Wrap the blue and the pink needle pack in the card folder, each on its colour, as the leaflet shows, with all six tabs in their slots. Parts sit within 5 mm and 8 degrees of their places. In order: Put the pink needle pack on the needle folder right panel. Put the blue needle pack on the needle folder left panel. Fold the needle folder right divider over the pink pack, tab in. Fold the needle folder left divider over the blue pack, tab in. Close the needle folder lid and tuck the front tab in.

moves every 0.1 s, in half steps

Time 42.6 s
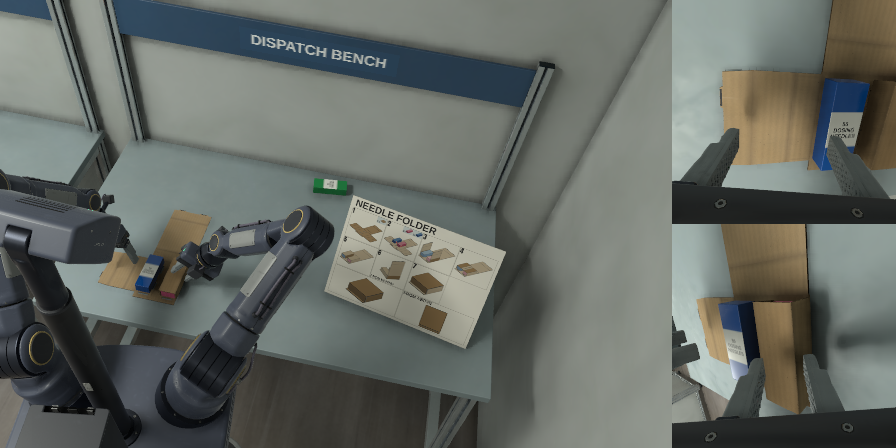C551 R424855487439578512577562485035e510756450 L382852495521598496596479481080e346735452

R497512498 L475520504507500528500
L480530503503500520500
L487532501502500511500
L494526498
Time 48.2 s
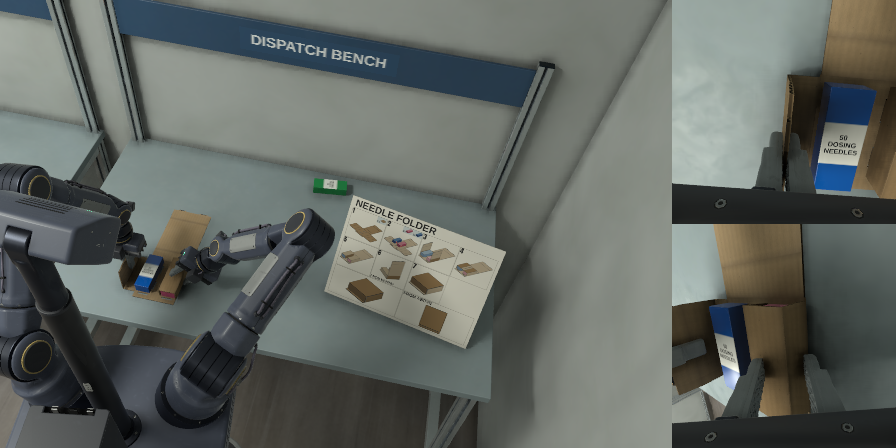C551 R422859487437577513575564486036e510760453 L388856494500600500598500481002e365734453

hold
L504486498
L508472496
L516466495
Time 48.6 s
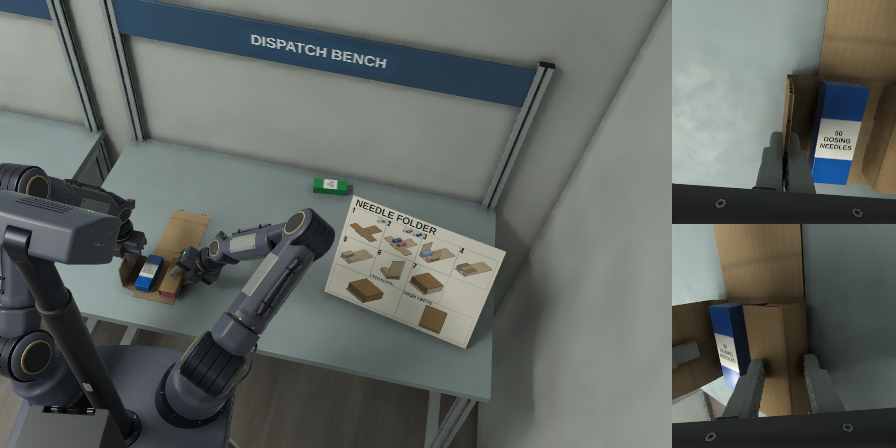C551 R422859487437577513575564486035e510760453 L389853494499600500598501481002e365733452

L522470494
L530474493
L532480491500500497528
L525488493
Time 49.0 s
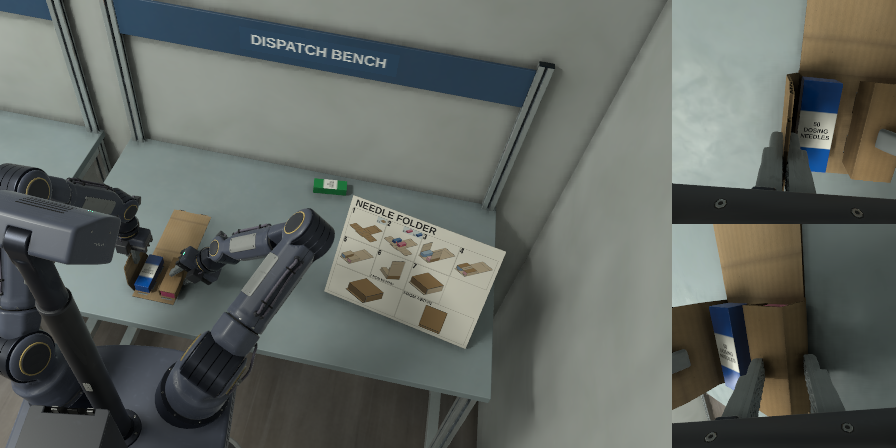C551 R422859487437577513575564486036e510760453 L394848493499600500598502481002e367731449

hold
hold
hold
hold
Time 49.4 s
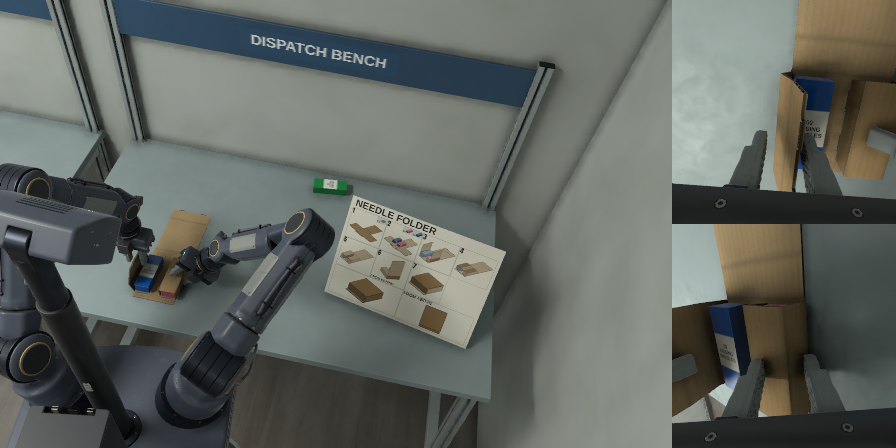C551 R422859487437577513575564486036e510760453 L395848492500600500598500481030e367730449

L498496499
L496482499
L493464500
L486444502
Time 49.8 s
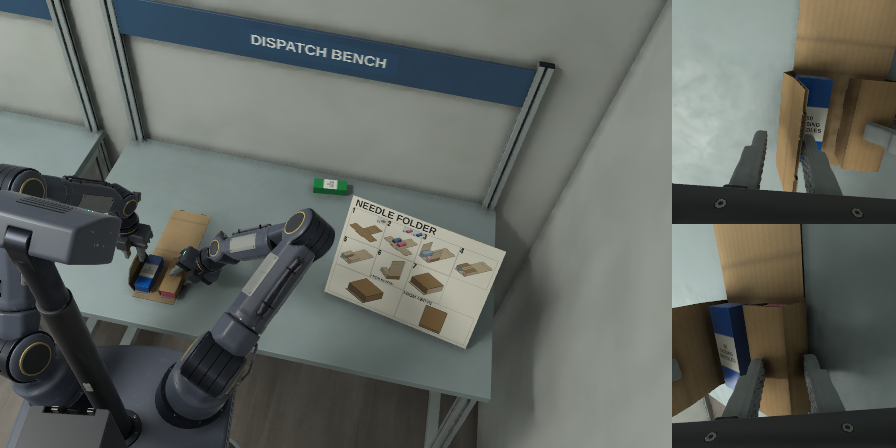C551 R422859487437577513575564486036e510760453 L394843492500600500598500481030e365729447

L475436504500502500540
L448454509
L423482513
L409502515
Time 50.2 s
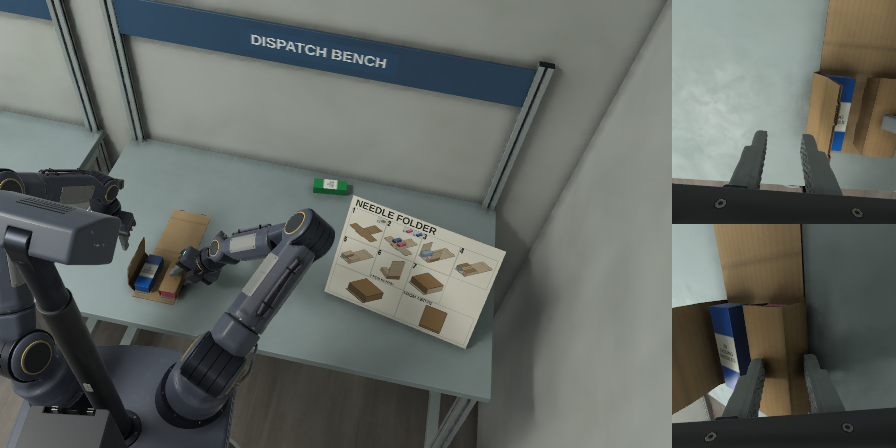C551 R422859487437577513575564486036e510760453 L382835495500600500598500480033e357725441

L411514514
L426534513500500497500
L444552508498498496500
L464554506498498496500
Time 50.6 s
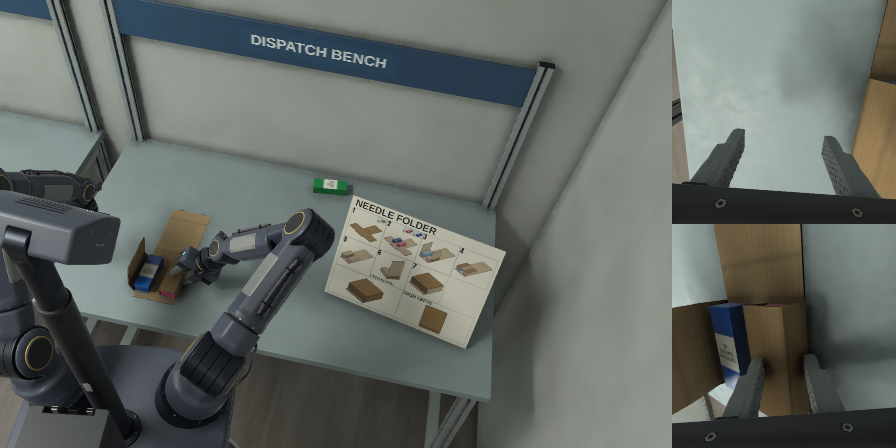C551 R422859487437577513575564486036e510760453 L368843498502600499598498481070e350728445

L484542501501500496500
L530506493502500494500
L569476484499500492500
L586468481498500489500
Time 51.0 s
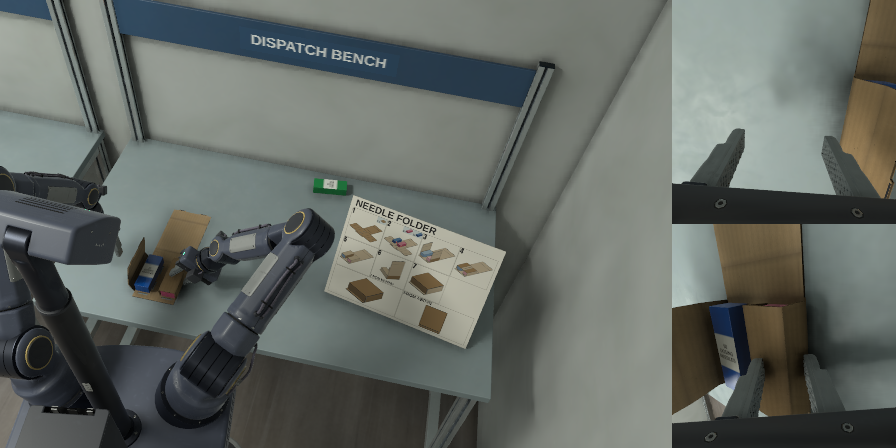C551 R422859487437577513575564486036e510760453 L376844496507600499598493481070e350730446

L585478483497500488500
L581506485496500485500
L573532485497500480500
L558550485495500476500
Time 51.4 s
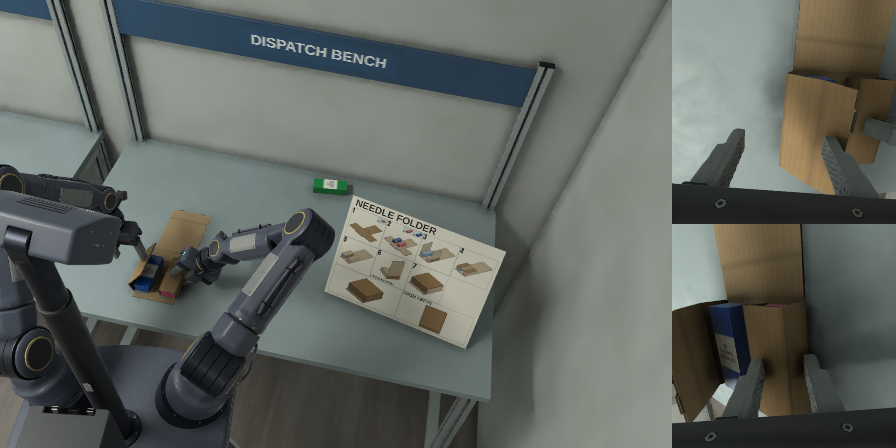C551 R422859487437577513575564486036e510760453 L393847493519598496596480481070e354731449

L542552491496500475500
L530546493497500480500
L529536491497500488500
L529518491500500500500
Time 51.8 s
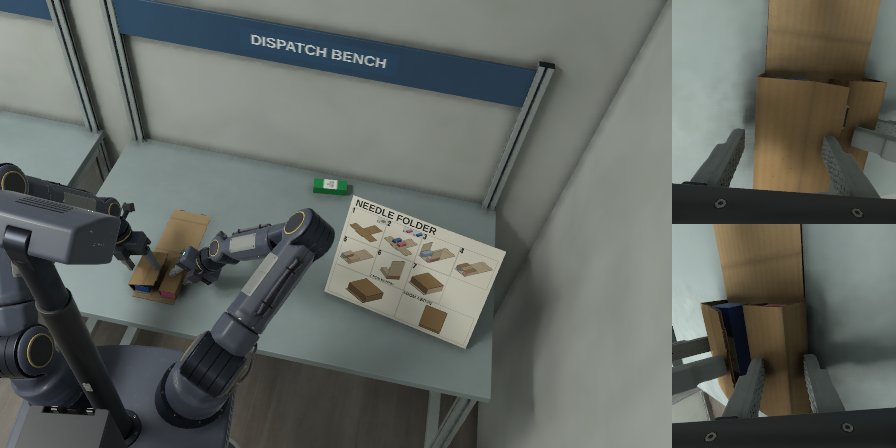C551 R422859487437577513575564486035e510760453 L400856491531595493593468482070e351739456

L525506493503500512500
L516504495504500515500
L504506498503500512500
L486510502503500512500
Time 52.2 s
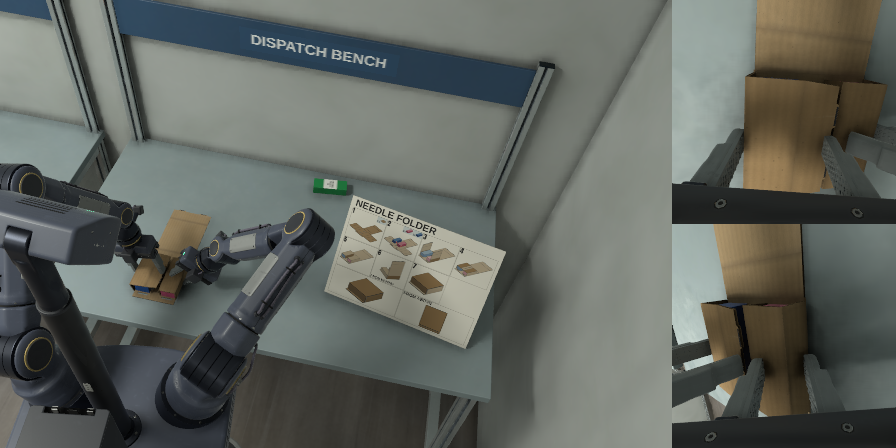C551 R422859487437577513575564486036e510760453 L402857491523597496596477482070e359737456

L475510504503502517492
L486506499503500520500
L505504496504500518500
L511508496504500518500
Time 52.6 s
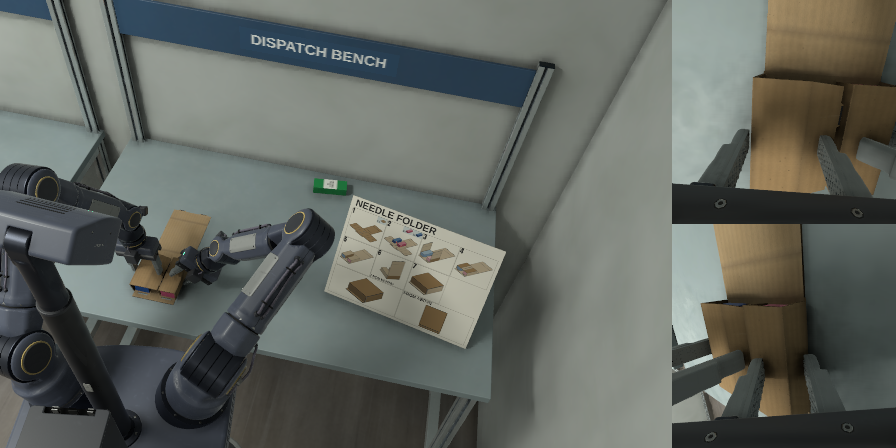C551 R422859487437577513575564486036e510760453 L401857491510600499598490481062e368736455

L511514496503500517500
L511518496502500514500
L508520496502500511500
L500516497
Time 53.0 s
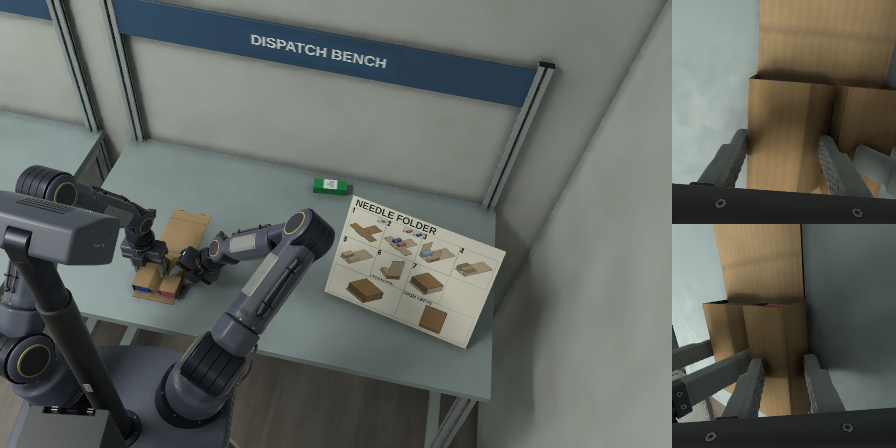C551 R422859487437577513575564486036e510760453 L403859491502600500598498481063e377736454

L491508498500500503483
L491504498500500497500
L491500498499500494500
L491498498497500490500
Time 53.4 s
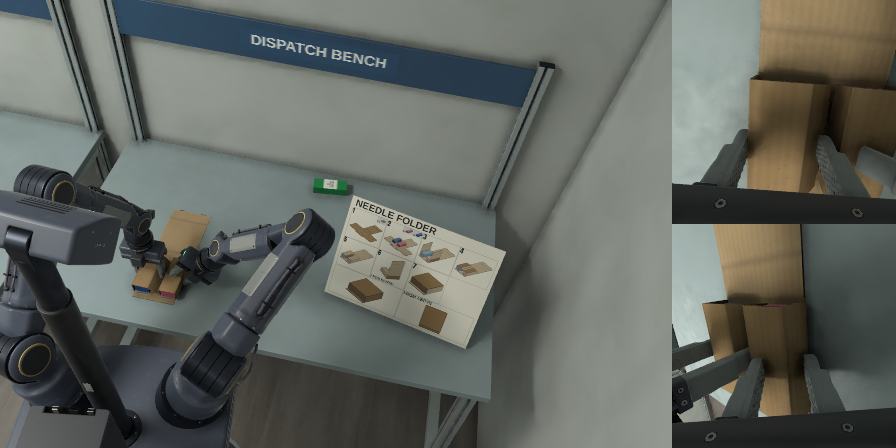C551 R422859487437576513575564486036e510760453 L403860491503600500598497481060e375737454

L494498498497500488500
L497498498499500492500
hold
L502500497
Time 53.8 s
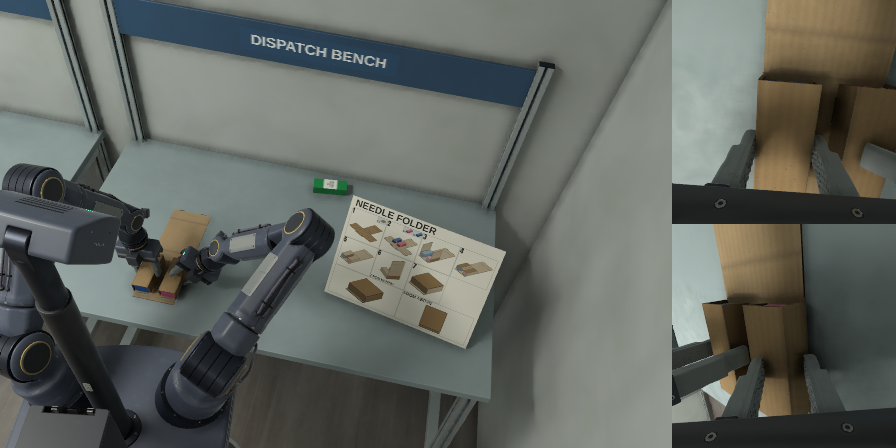C551 R422859487437577513575564486036e510760453 L401860491509600499598491481048e370737455

hold
L502500497498500499497
hold
hold
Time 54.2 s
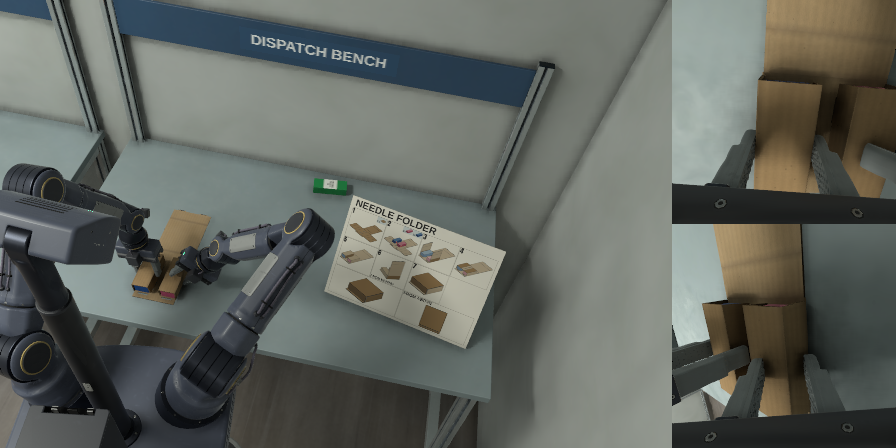C551 R422859487437577513575564486036e510760453 L401860491509600498598491481048e370737456

L502506497502500504500
L502510497501500508500
L502514497501500508500
L502516497501500506500
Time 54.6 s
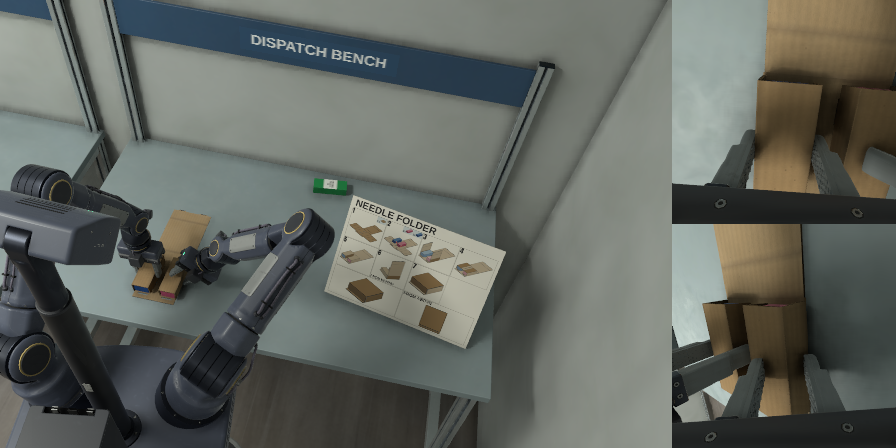C551 R422859487437577513575564486035e510760453 L401861491504600500598496481049e374737455

hold
L502510497499502502514
L502510497499502502512
hold
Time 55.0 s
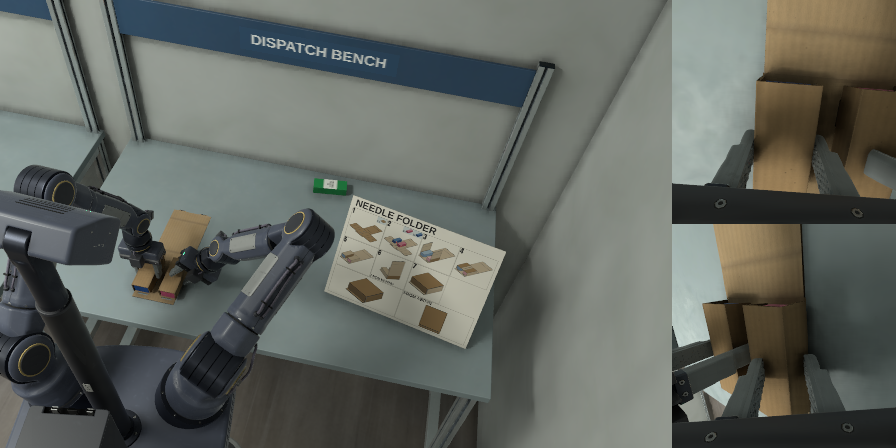C551 R422859487437577513575564486036e510760453 L402862491503600499598497480055e375738455

hold
L500498500
L498478499502500501500
L498458499
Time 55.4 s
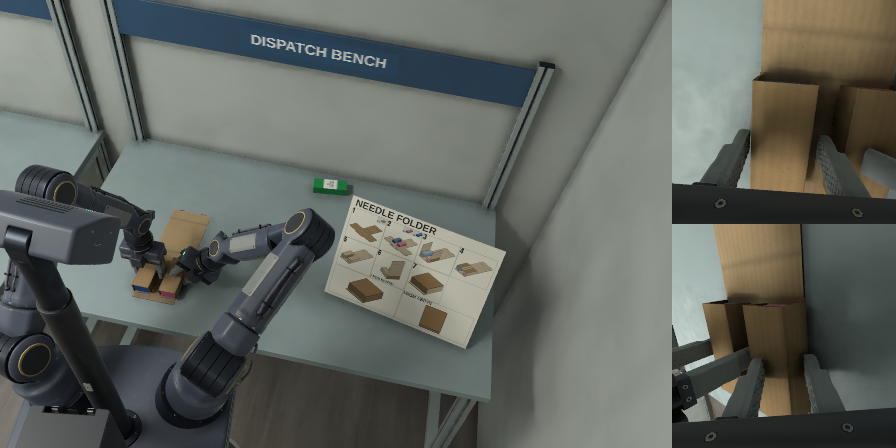C551 R422859487437577513575564486036e510760453 L402860491502600500598498480060e376737455

L498450499502500504500
L497454498
L500472497
hold
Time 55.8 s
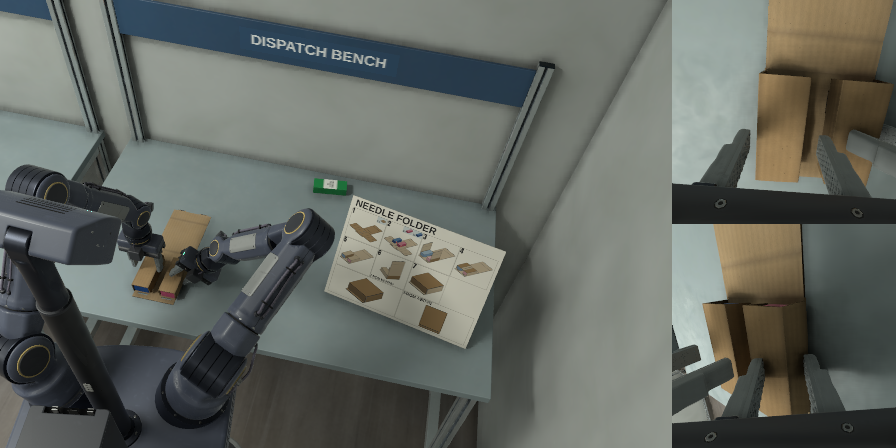C551 R422859487437577513575564486036e510760453 L402852491501600500598500480060e375732450

L498498499499500502500
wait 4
L498500499
L497500500
hold
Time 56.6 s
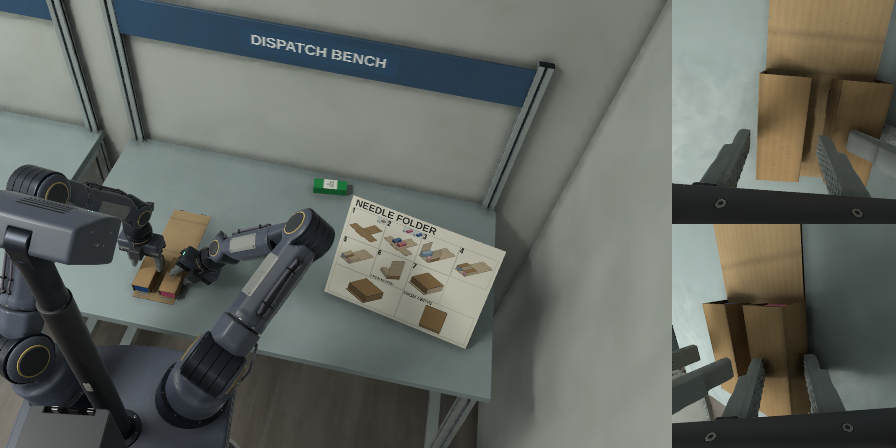C551 R422859487437577513575564486036e510760453 L402852491500600500598500480060e375732450

hold
hold
R500506497 L498498496502504497500
R500502497 L498498496505510494500
R502492497 L499496494510518490500
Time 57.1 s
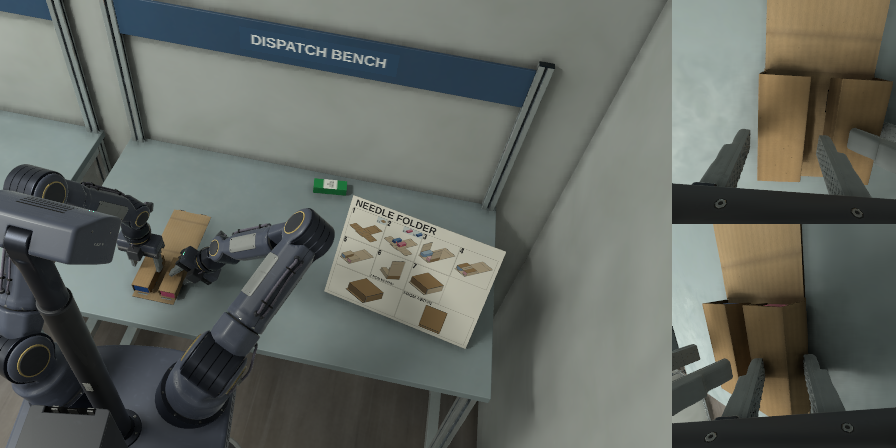C551 R422859487437577513575564486035e510760453 L402852491502600501597498477060e373732449

R508478496 L500494493512524487500
R518464499501496496500 L499492492515530483500
R525460503502490494540e520484473 L499494492517532483500
R519466519506480492540e514498488 L499494492517532483500
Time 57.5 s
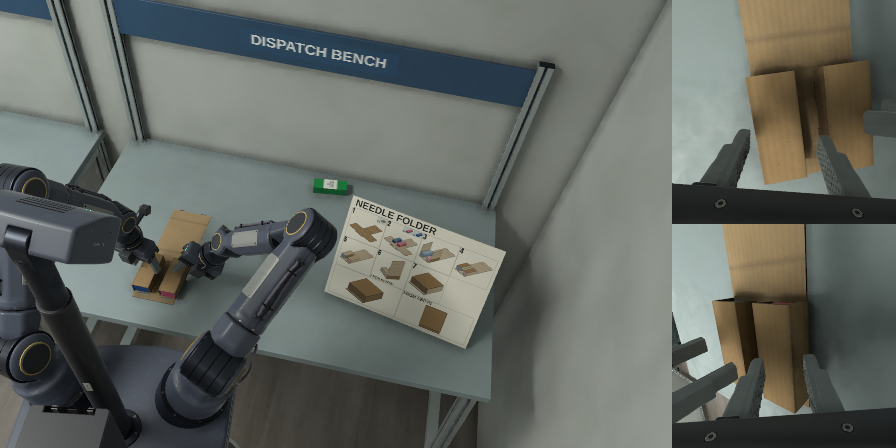C551 R425854487439578511577562487035e512755449 L402851490512599509591492460060e365729447

R507482530507474490540 L499494492516530482500
R496494539508468489540 L498494493516532482500
R492500541508464486540 L499494492516532482500
R494498542509464484540 L500494493515532483500
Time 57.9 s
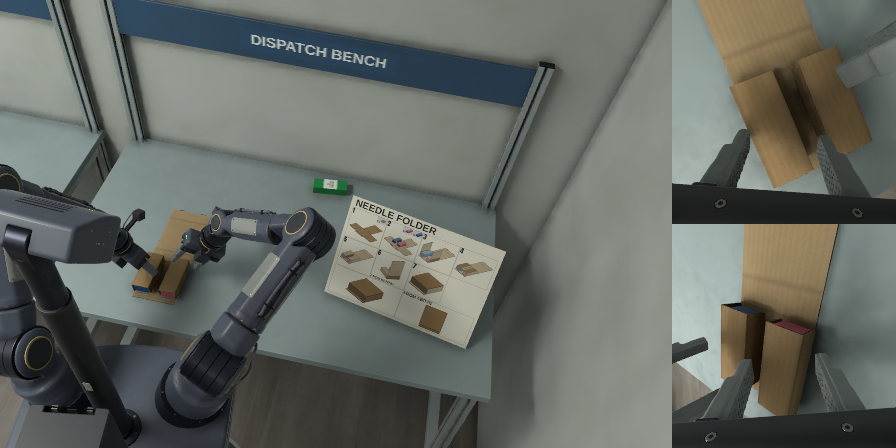C551 R426850496444583502583555510063e509758452 L402850488530594516576487436060e351730448

R495498541511464486537 L499494492515532483500
R492500541511464486500 L500494490516530482500
R492500541509466487500 L500494490516530482500
R494498542509466487500 L500496490515532483500
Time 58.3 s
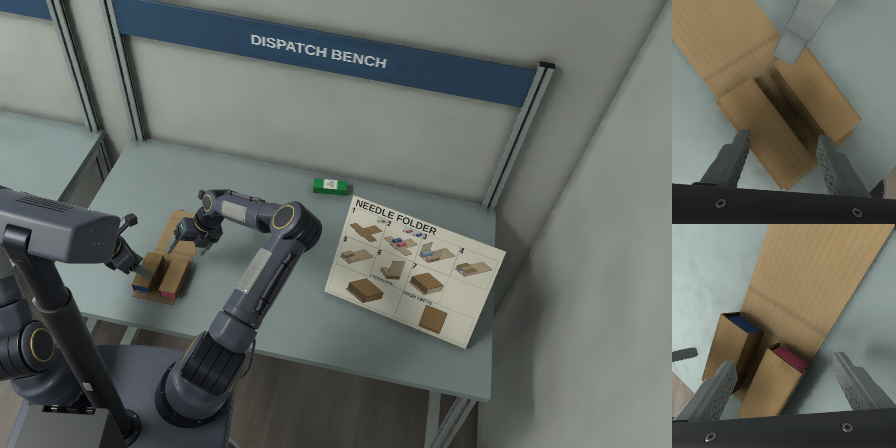C551 R425850504453588495582546533087e502762459 L402849487543588518560487421060e335736448

R494498542511464486500 L500494493516532482500
R495500541511464486500 L500494493516532482500
R495500541511466486500 L499494492516532482500
R494500542511466486500 L499494492516532482500
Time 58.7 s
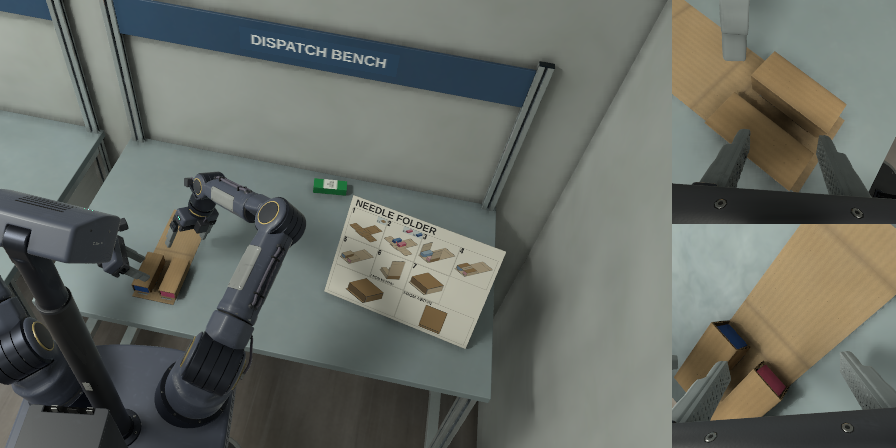C551 R424850513464593491574535557100e493766465 L402848486558580515537491408060e316749448

R492498541509464487500 L500494493516532482500
R494500542509464487500 L500494493516532482500
R496500542511466486500 L502494491516530482500
R495500541511466486500 L502494491517530483500
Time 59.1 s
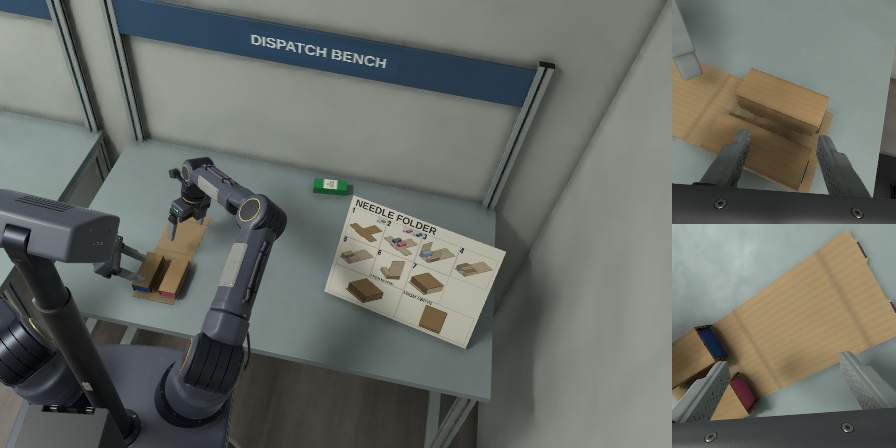C551 R423850522476596489560524577100e482770470 L401847484571570509514499401060e301766445

R495498541511464486500 L502494491516532485500
R495498541511464486500 L502494491515532483500
R495500541511466486500 L503498492515530483500e473590490
R496504539509468487500 L505510494512524487500
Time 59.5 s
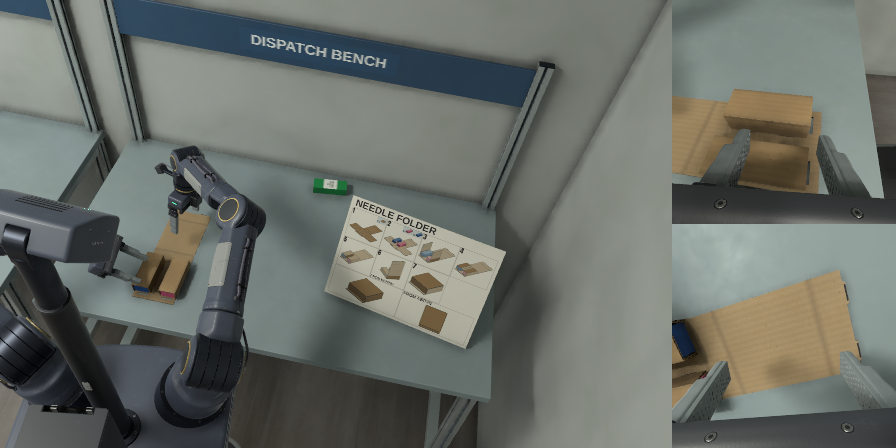C551 R421850533490599492536511592100e469774473 L402846483581559498489512401060e294784442

R497508538509470487500 L509520494508518489500
R499522529507476490500 L510524497505510494500
R499536519505484494500 L507524498
R501538508 L505514496
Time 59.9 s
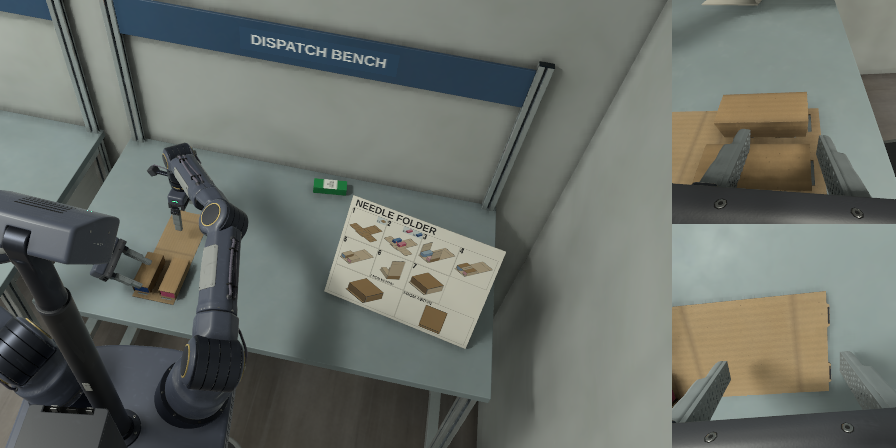C551 R420854539498600495521505598100e460781475 L403850482583555493481517403060e293794443

R502528501
R503514500
hold
hold
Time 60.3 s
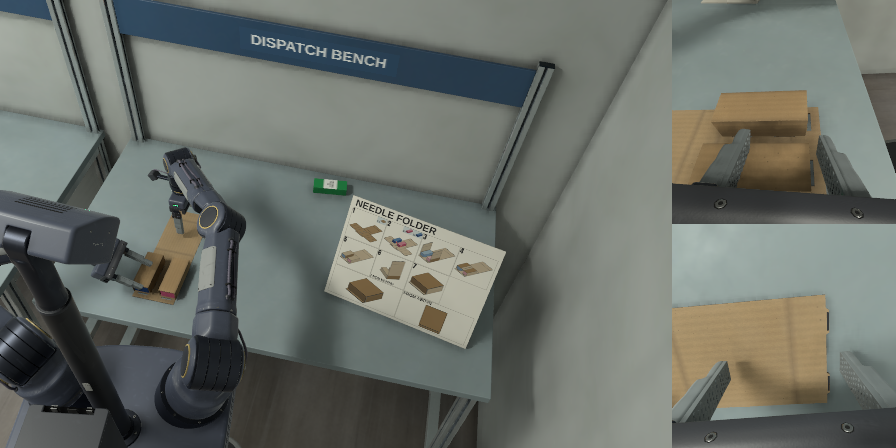C551 R420859540499600496519504598100e459784475 L403851482583555493481516403060e293794443

hold
hold
L503498500
R502498497 L506498499
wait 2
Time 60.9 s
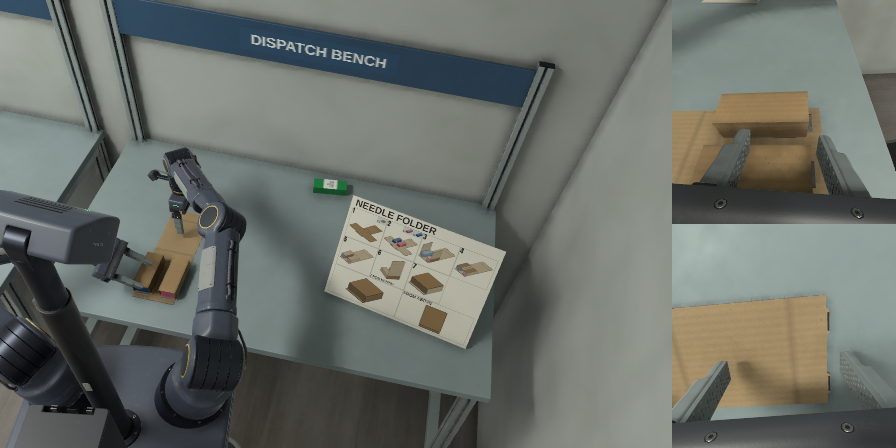C551 R420859540499600496519504598100e459784475 L403851482583555493481516403060e294794444

L501498498
hold
R502502497 L501500498
R502516497500498500500 L505512504
R504528495 L507524508
R501526496 L507522508
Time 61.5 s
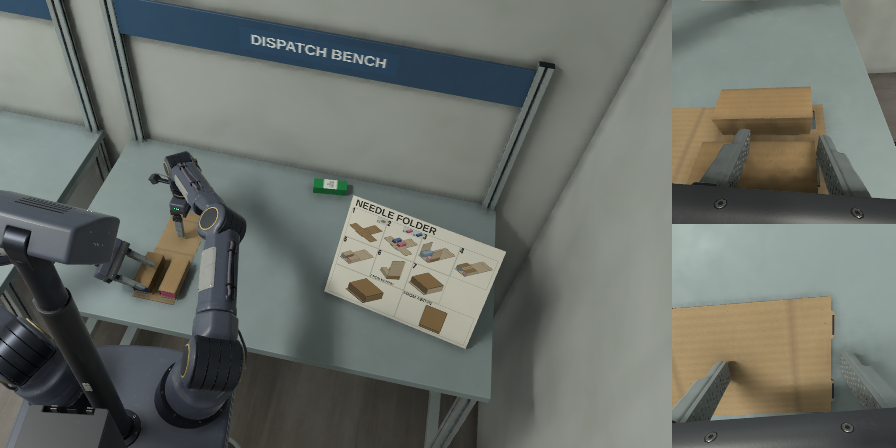C551 R421863540499600496519504598100e459785476 L404854484583555493481516403061e295796445

R501516496 L505516504502500501500
R500508493 L502510501
R501504488 L501508498
R501504486
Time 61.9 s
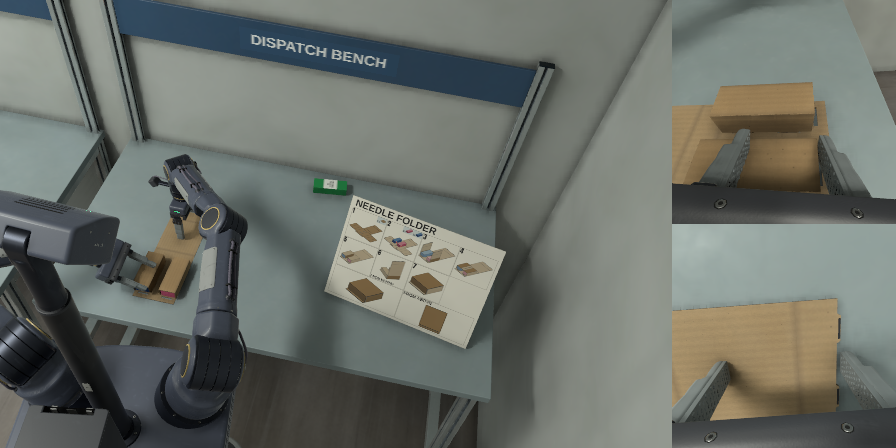C551 R420864539499600497519503598101e460785476 L405855484584555493481518403061e295798445

R499504484
R499502487
R500500490
R500492490
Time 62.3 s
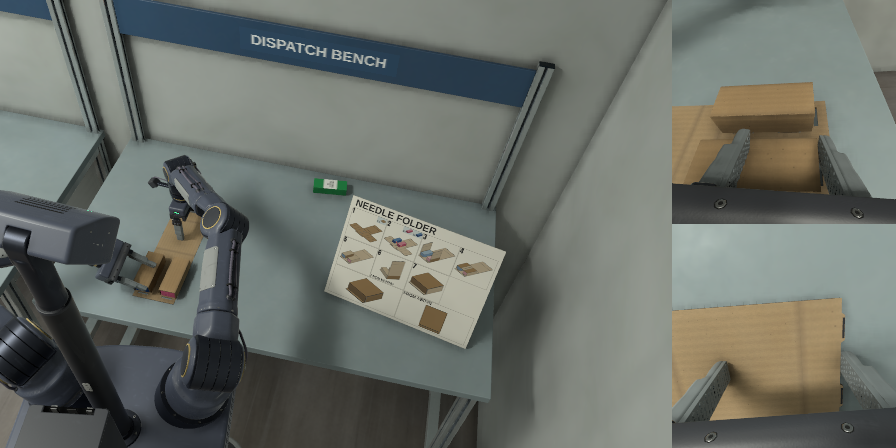C551 R420864538499600497519503598101e461784476 L405855484584554493481518404061e295798445

R500482490
R500472490
R499464487e506488502
R497458483
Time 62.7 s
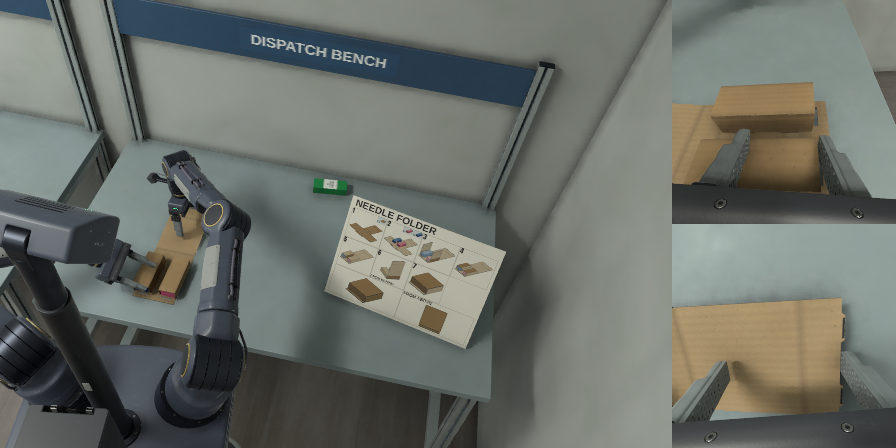C551 R420859538499600497519503598101e462781475 L405855484584554493481518404061e295798445

R497454480
R497452478
R495452474
R494454471
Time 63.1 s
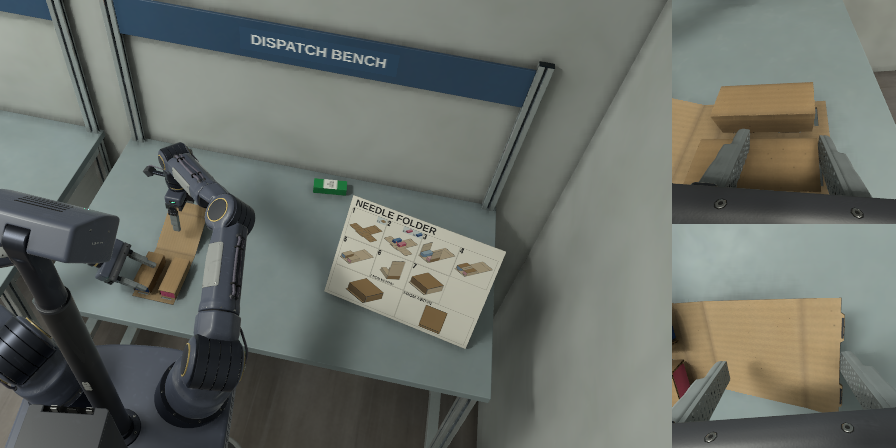C551 R420848535499600498519502598101e465774474 L405855484584554493481518404061e295798445

R495464476
R500492500492500501500
R505522526488500503500
R508548533 L500506500
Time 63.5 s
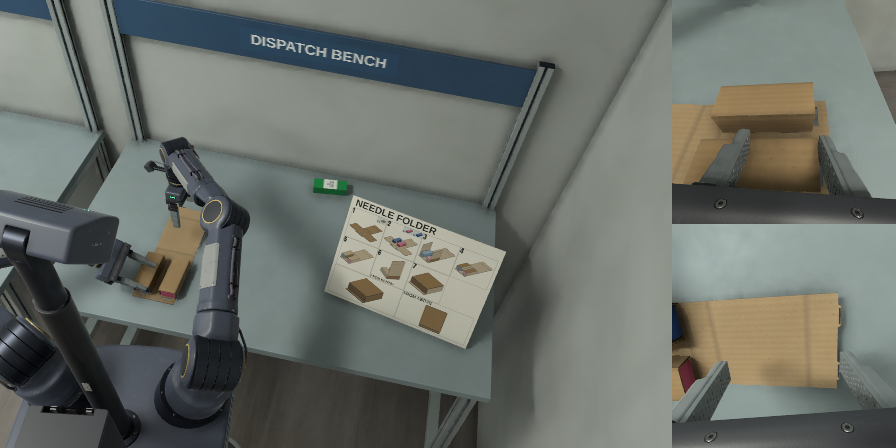C551 R420848537498600492519508598100e461776474 L405855484584554494481518404061e295798445

R505562524497498500500
R504570511
R502566501
R502538491
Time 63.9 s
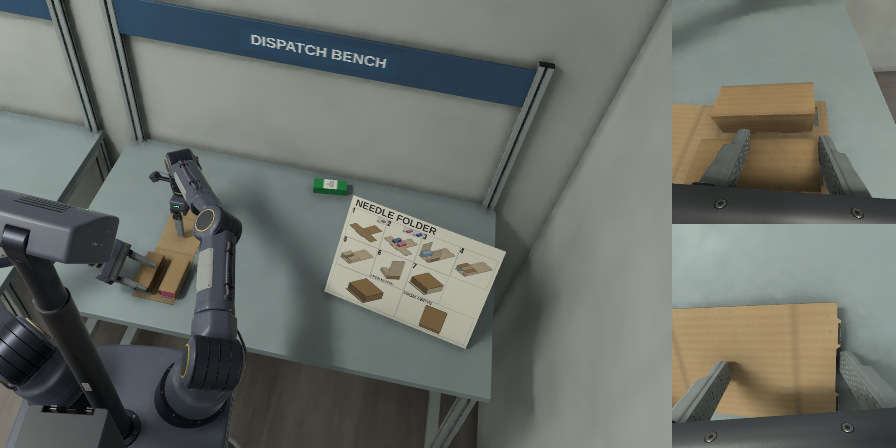C551 R420863539498600491518509598100e456788476 L405855484584554493481518404061e295798445

R499510484
R499480487
R500458490
R499440484
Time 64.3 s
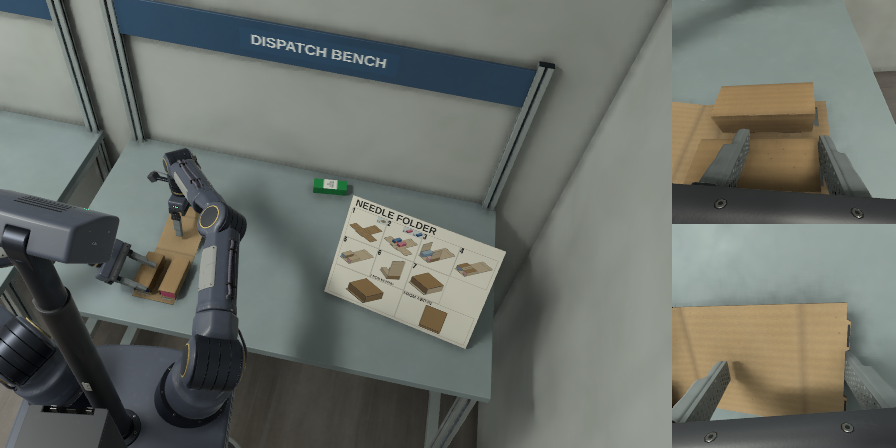C551 R420858537499600492518508598100e459784475 L405855484584554493481518404061e295798445

R498432479e520456493
R497428470e524450491
R496428462e527446487
R493434455e526446485
